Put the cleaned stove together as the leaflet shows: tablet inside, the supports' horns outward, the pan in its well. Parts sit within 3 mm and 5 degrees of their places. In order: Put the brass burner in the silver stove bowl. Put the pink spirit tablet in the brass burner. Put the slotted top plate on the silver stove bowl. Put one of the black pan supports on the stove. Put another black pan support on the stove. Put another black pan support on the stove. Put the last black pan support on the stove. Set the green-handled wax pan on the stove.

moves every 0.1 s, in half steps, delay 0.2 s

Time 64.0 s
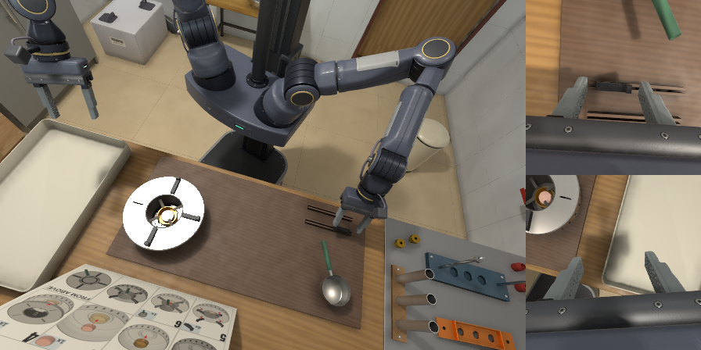C560 R405629353504591458400500490075e451550433 L587675307490592462403500525062e624593396

hold
hold
L498498502
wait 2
L498512502
L496526503
L496536503
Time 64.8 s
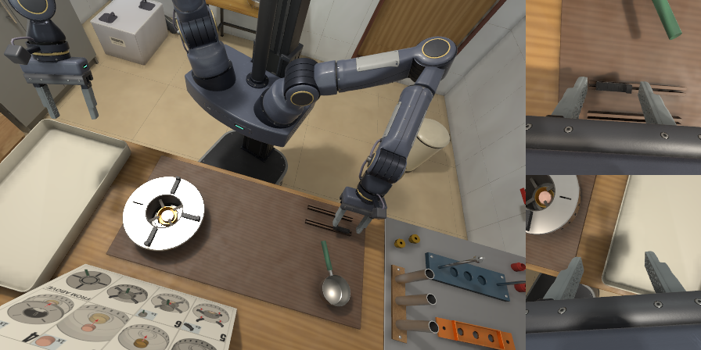C560 R405629353504591458400500490075e451550433 L587675307490592462403500525062e624592396

L498532502
L498520502
hold
hold
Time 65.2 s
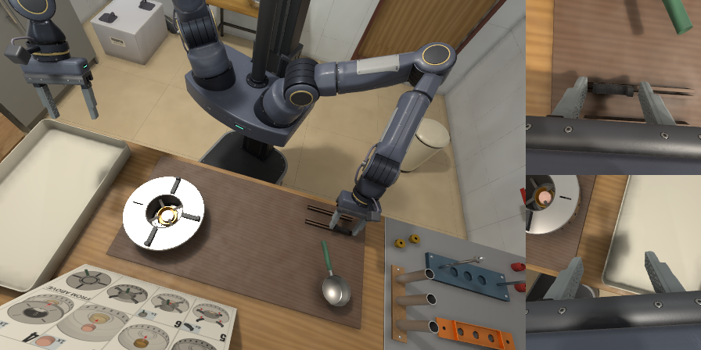C560 R405629353504591458400500490075e451550433 L587682307490592462403500525062e624595393

L500496502500500500460
L500496502500500500460
L500498502500500500460
L500498502500500500460
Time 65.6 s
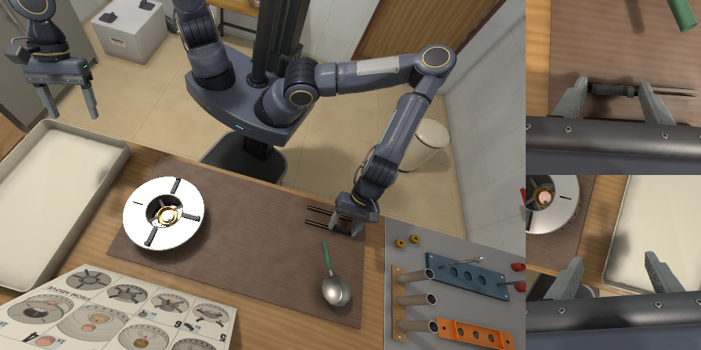C560 R405629353504591458400500490075e451550433 L587682307490592462403500525056e624595393

L500498502498500500490
L500498502498500500490
L499498504500500500490
hold
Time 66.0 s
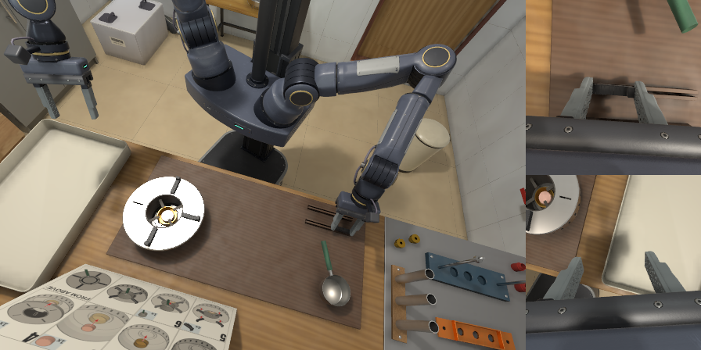C560 R405629353504591458400500490075e451550433 L587682307490592462403500525049e625595393

hold
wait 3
L494478503
L486458502e493480507
L456454506e485472496
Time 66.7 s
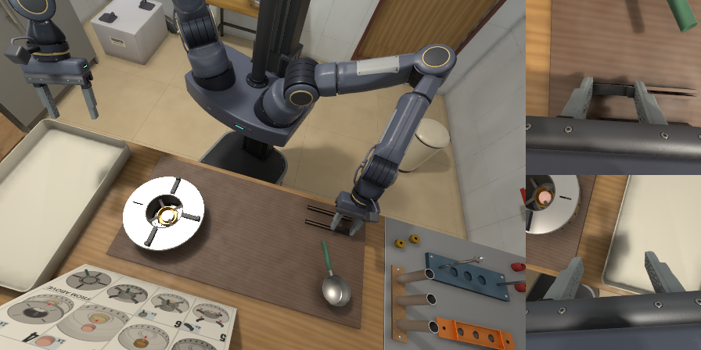C560 R405629353504591458400500490075e451550433 L586681307490592462403500525049e624595393

L427468510e478468475
L403474511e470462458
L394476510e465462448
L387478513e460466441
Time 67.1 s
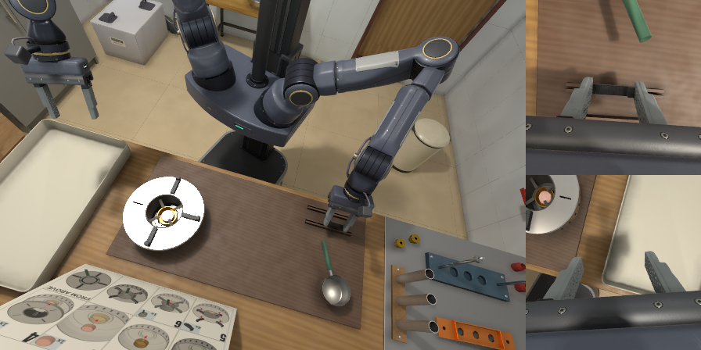C560 R405629353504591458400500490075e451550433 L574674308491592462403500525049e620588389

L385478514500498502500e457472435
L391478513e455478433
L389478513e452482430
L389478513e448488426
